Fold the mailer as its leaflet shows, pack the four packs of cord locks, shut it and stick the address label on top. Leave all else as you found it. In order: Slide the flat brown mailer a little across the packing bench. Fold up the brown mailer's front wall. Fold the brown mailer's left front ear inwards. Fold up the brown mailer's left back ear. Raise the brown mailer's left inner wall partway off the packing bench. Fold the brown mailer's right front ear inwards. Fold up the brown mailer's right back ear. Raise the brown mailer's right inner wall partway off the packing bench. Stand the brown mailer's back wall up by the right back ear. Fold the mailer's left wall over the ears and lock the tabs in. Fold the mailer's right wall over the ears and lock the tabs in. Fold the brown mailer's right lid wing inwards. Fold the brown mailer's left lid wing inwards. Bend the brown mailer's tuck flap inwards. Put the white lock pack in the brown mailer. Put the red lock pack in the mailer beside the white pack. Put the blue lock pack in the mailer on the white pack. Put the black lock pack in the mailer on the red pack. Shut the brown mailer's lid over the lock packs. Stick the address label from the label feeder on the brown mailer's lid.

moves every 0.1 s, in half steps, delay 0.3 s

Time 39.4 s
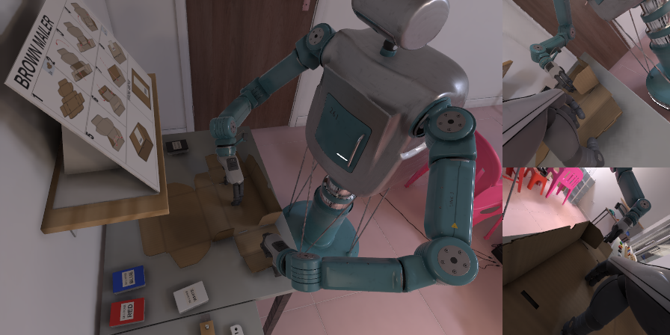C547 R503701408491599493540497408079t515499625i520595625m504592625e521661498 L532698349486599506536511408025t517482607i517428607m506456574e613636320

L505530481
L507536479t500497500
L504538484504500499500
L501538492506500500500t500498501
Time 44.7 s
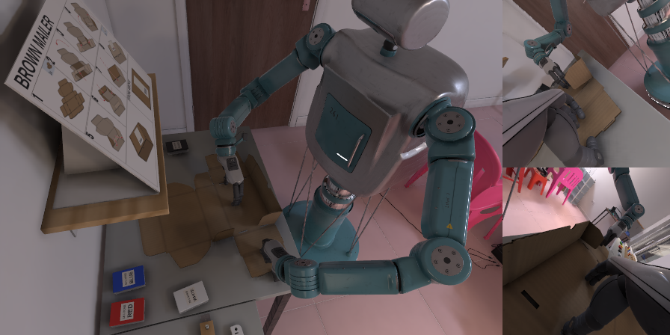C547 R503701409491599493540497408080t515500625i520595625m504594625e521661498 L533705347486599506536511407024t517481607i517427608m506456574e612639321

L494476511
L493472514
L492472516t499495498
L491472518
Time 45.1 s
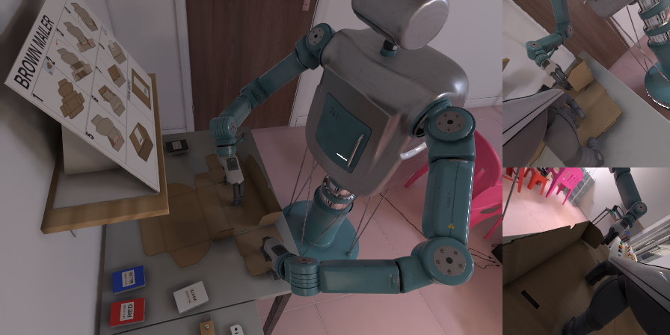C547 R503701409491599493540498408080t515500625i520595625m504594625e521661498 L532702348486599506536511407025t517481608i517427608m506456574e612638321

L491478518
L496494505t500495499e497492497
L502512488t500495499
L506528477
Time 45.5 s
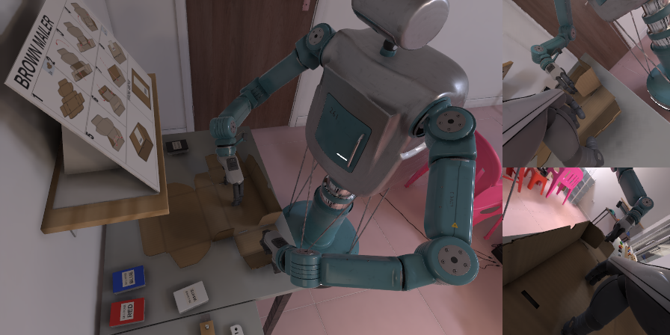C547 R503701409491599493540498408080t515500625i520595625m504595625e521661498 L532696350486599506536511407024t516480606i517427608m506456574e612636320

L507536475503500499500
L505538481506500500500
L502536490508500503500
L497528501t500502501
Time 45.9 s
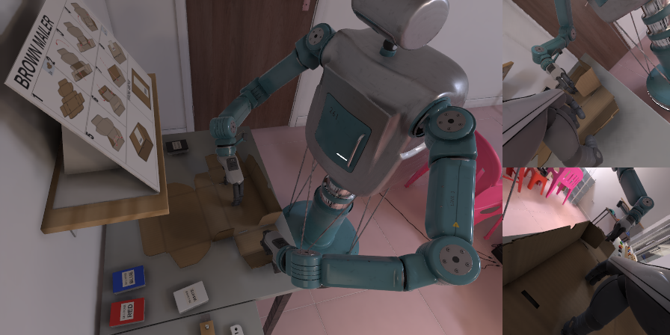C547 R503701409491599493540498408080t515500625i520596625m504595625e521661498 L532697348486599506536511407021t516477605i517427608m506456574e613635319

L492514510
L491496514t501503501
L493478514498500499500
L491462518494502498500
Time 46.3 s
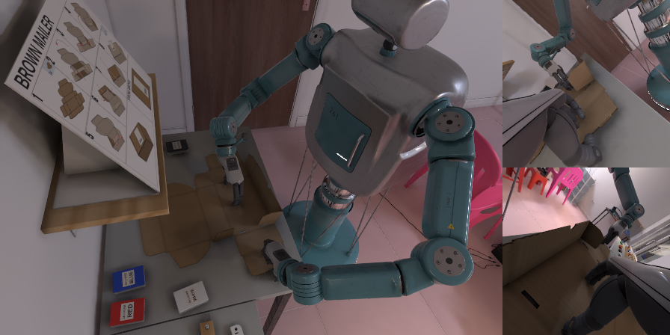C547 R503701409490599493540498408080t515500625i520596625m504595625e521661498 L533704346485598510536515408020t516477605i517427608m506456574e613639321

L489452524489502494500
L486444533484500492500t500497499e483460488
L483440543480500491500t499497499
L479438552477500492500
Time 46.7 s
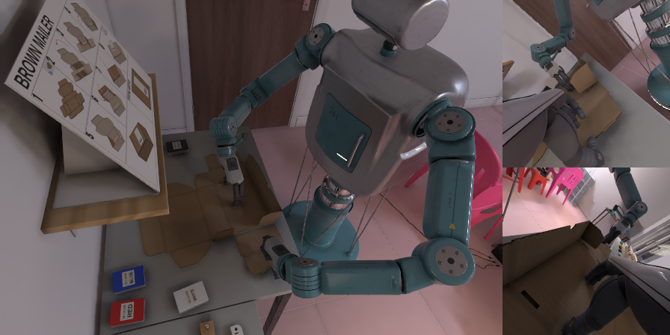C547 R503701409491599493540498408081t515500625i520595625m504595625e521661498 L532700348485599508536513408025t517481607i517427608m506456574e613637320

L474438561474500491500t499497499
L470446570474500489500t500497499
L468456576474500489500t500497499
L467472580474500491500
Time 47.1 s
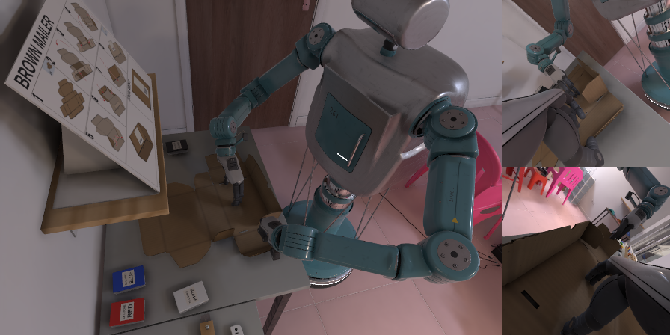C547 R503701409490599493540498408081t515500625i520595625m504595625e521661498 L530688356491599494536498407024t516480607i517427608m506456574e607629319

L464484583472500490500t500497500e405474551
L463496585474500489500e402476565
L465506579476498491500
L480506550485500495500
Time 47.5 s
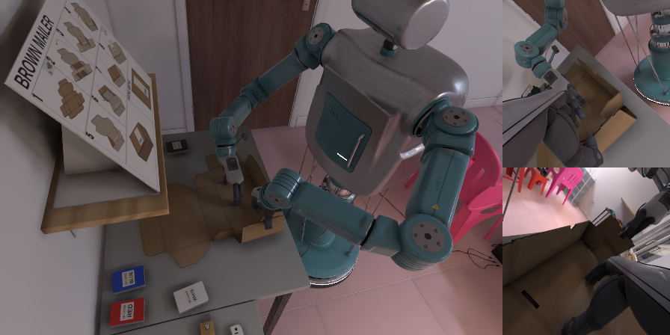C547 R503701409491599493540498408081t515500625i520595625m504595625e521661498 L524678371498597475535477409022t516479606i517427608m506456574e591623324

L492504516494500498500t501499500
hold
Lt501500500
L498502499
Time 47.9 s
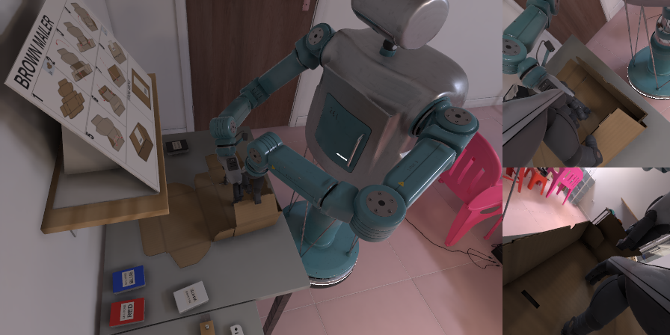C547 R503701409491599493540498408081t515500625i520596625m504595625e521661498 L518677386505591459533460415021t516478606i517427608m506456574e574620337

hold
L506500479508500503500t500501500
L518494445517500506500
L530494417524500509500
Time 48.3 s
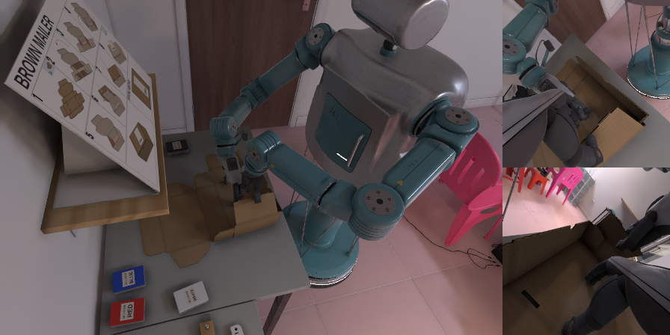C547 R503701409491599493540498408081t515500625i520596625m504595625e521661498 L518678386505591459534460415021t517478606i517427608m506456574e574620337

L533500410526500509500
L532510412526500509500
L530518417524500509500
L527508420519500507500
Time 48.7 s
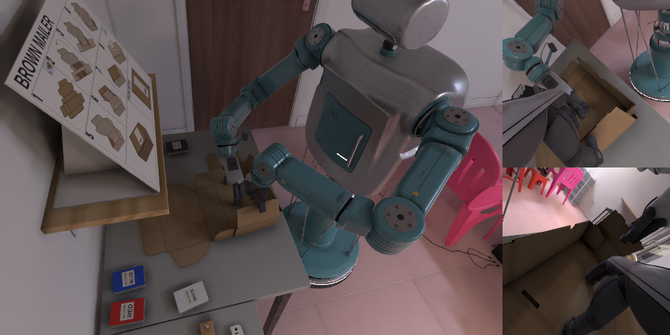C547 R503701409490599493540498408081t515500625i520596625m504595625e521661498 L522676376501595469535470411022t517479606i517427608m506456574e585621328

L525484424513500505500e558488474
L518474443
L508484471503500499500
hold
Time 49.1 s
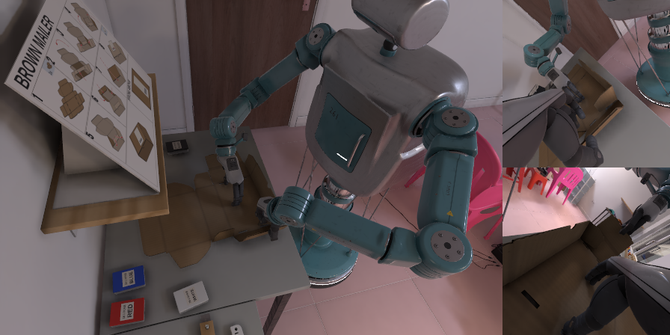C547 R503701409490599493540498408081t515500625i520596625m504595625e521661498 L528678359494599486536489408022t517479606i517427608m506456574e603625318

hold
hold
Lt500501501i499499502
Lt500505509i498493510
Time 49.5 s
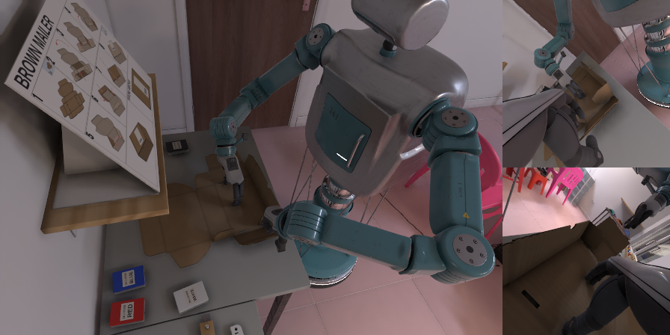C547 R503701409491599493540498408081t515500625i520596625m504595625e521661498 L531675352493599489536492407022t517479606i517427608m506456574e608622316

Lt503516516i498481516
Lt500525516i499475513
Lt497527507i501481505
Lt497517500
Li501495499
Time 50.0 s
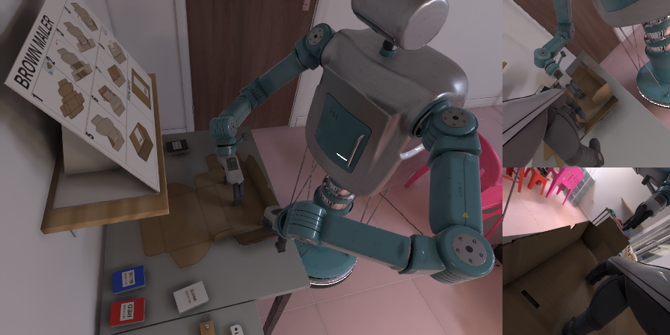C547 R503701409490599493540498408081t515500625i520596625m504595625e521661498 L531675352494599489536492407034t518485616i514417619m506456574e608622316

Lt500503499i500496499
hold
hold
hold
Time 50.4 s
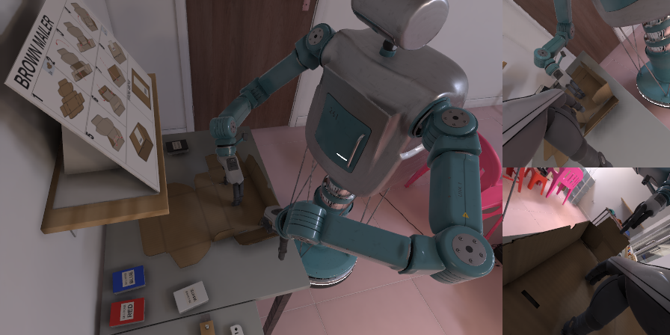C547 R503701409490599493540498408081t515500625i520596625m504595625e521661498 L531675352494599489536492407069t515511623i515397624m506456574e608622316

hold
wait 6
R506488513510502497500t501504500i501495501m500495500 Lt500490502i500506501
R514446520511504493500t501517500i501486501m500491500 L497502503t500485502i500511501
R517410519507506492500t502532497i500477500m500486499 L492498523501500503500t500484501i500511500
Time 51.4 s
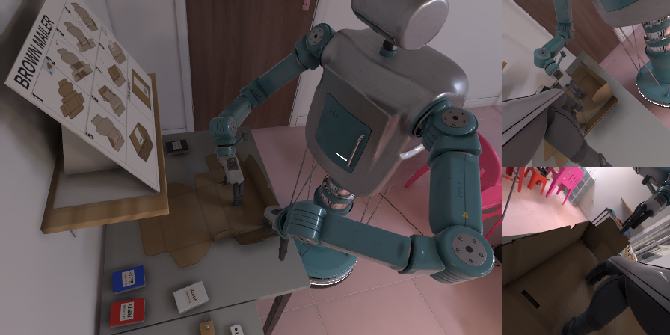C547 R503701409490599493540498408081t515500625i520596625m504595625e521661498 L531675352494599489536492407071t515512623i515397624m506456574e608622316

R518406521505510491500t503541492i500472497m500483498 L486496546500500506500t500489500i500507499
R515434529505520487500t499494500i501501500m500499501 L477498570501500509500t500497499i500501499
R507470522502518488500t499486502i501505501m500500502 L480500555t500498500i500501500
Rt498487503i500503501m500497501 L492500523t500491500i500508500m500500499
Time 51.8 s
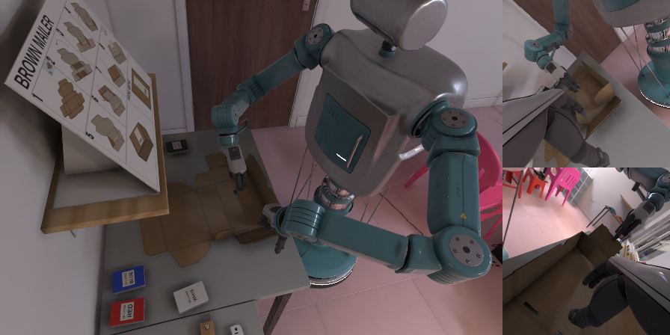C547 R506688413495600499536501407041t516524624i520577625m504583624e518659500 L530674355492599489536493407049t516496625i515409626m506456574e607623316

R502500501501500498500i500496500m500495500 Lt500499500i500503500m501500500
Rt500502500m500494500
Rt501509498i500494499m500497499
R499500502t500501500i500499500m500497500 L499500502
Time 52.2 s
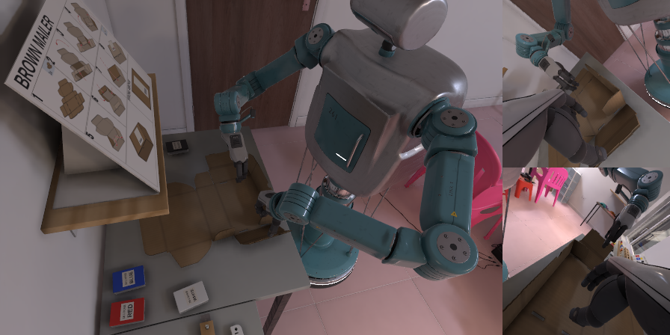C547 R508682416501600500528500404043t515519625i521575626m504578625e517657503 L527674364489599489537494407039t516490625i515415626m506456574e603624318

R504490518498520489500i500501500 L486496546501500504500m499500500
R507480545497546473500 L468492607502502513500
R510480561497558467500t500498500 L460492634503502516500
R512488560499554468500 L462496622503502514500
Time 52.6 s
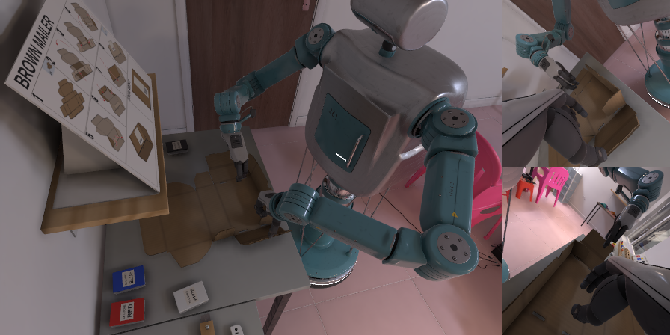C547 R508682417502600501527500404034t516524624i521571625m504574625e517657503 L526674364489599490537494407043t516493624i515413625m507456574e603624318

R518496551499548468500 L473522582502500511500e454518532
R524500547497544467500t500501500i500499500m500499500 L486558546
R532500546493542468500t500501500 L494590521
R541502545489540466500m500499500 L499606508
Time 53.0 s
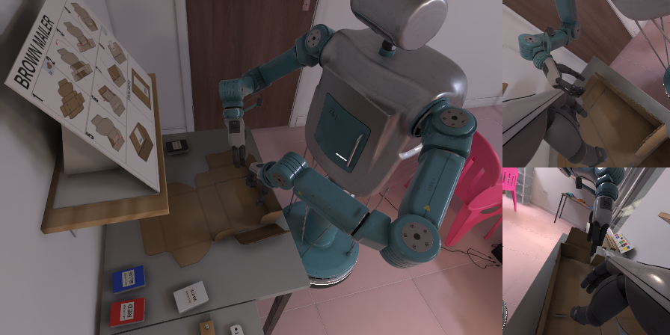C547 R511678428524597494487497401037t515521624i521573625m504573625e522658516 L518673390479597491536500407043t516493624i515413625m506457574e591627325

R550506545483538464500m500499500 L500598500
R555508543481538463500t500501500i500499500m500499500e599498574 L501580498
R555510543481536465500t500504500i500498500e610494565 L501558498
R555514543482532466500t500501500i500499500 L503542499
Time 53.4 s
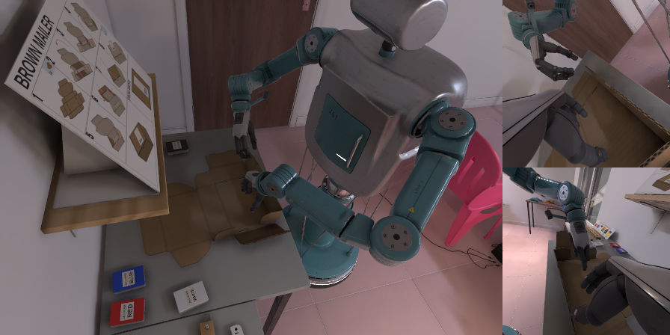C547 R520678437543588477457497410035t515522624i521572625m504572625e534659532 L517692394478597492536500407043t516493624i515413625m506457574e589636330

R548532545487522476500 L501526498
R533552544494512487500 Lt500498500
R515566529
R498572510 Lt500497501
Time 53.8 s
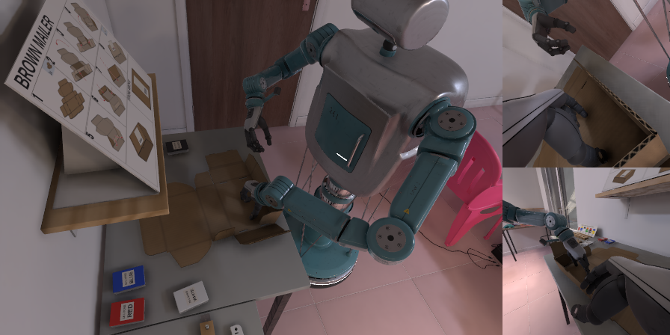C547 R532679446553571454435499424032t515524624i521570625m504571625e556657546 L517701394476597491536501407045t515495624i515414625m506457574e590641332

R494554500 Lt500496501
Li501498500
R496504499 Lt500495501
hold
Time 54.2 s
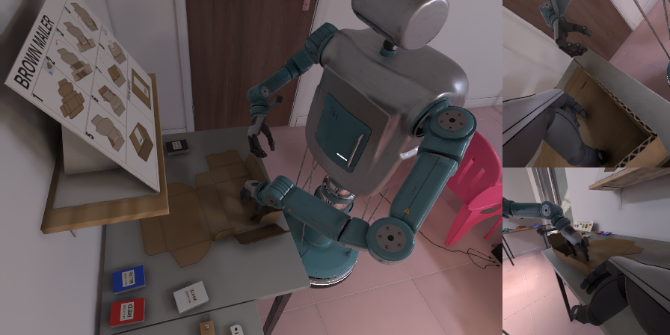C547 R534693451554568451433500426033t515523624i521570625m504571625e568655550 L517701394476597491536501407045t515496624i515414625m506457574e590641333

Lt500495501
Lt500494501i501498501
Lt500494500
R495502496 Lt500498500
Lt500494500i501506500m500500499
